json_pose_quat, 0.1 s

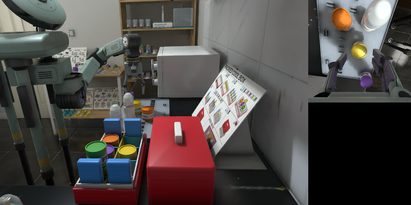R 527 47 123, 0 -1 -100, -100 -1 0, 70. Base. Camera 514 -997 451, 10 93 -35, 99 -12 -3
{"arm": {"position": [0.527, 0.047, 0.123], "rotation": [0.004, 0.710, -0.704, 0.001], "gripper": 0.070}, "base": [0.000, 0.000, 0.000]}

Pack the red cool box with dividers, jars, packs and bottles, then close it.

{"arm": {"position": [0.528, 0.049, 0.108], "rotation": [0.001, 0.710, -0.704, 0.001]}}
